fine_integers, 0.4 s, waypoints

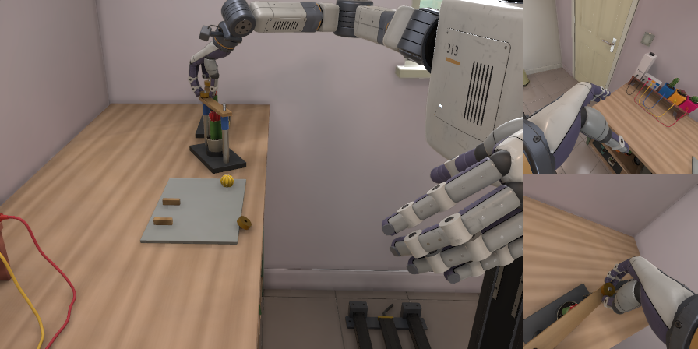R 480 -589 168, 0 0 -100, 65 -76 0, 24, tips 13 28 124, 24 66 126, 7 67 125, -10 41 63, -21 40 56. L 431 368 325, 53 -58 -62, -73 -68 1, 96, tips 15 12 123, 21 -106 124, 4 -106 125, -13 -107 122, -28 -104 102. Base. Camera 650 683 513, -22 -88 -42, -97 25 0
47989,-58947,16801,-29479,-10826,11,2375,1254,2760,12433,2415,6553,12551,652,6716,12527,-994,4063,6251,-2101,3970,5640,43127,36772,32537,23352,-10111,11262,9600,1504,1196,12309,2111,-10565,12424,399,-10619,12530,-1256,-10690,12154,-2816,-10437,10222,0,0,0

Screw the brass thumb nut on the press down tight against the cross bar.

48011,-59087,16858,-31183,3560,-53,913,1562,3135,12377,2320,6318,12509,560,6442,12431,-994,4063,6151,-2081,3967,5586,43131,36745,32543,23347,-10115,11268,9600,1501,1196,12309,2112,-10563,12425,399,-10616,12531,-1257,-10692,12153,-2816,-10435,10223,-3,-10,-2
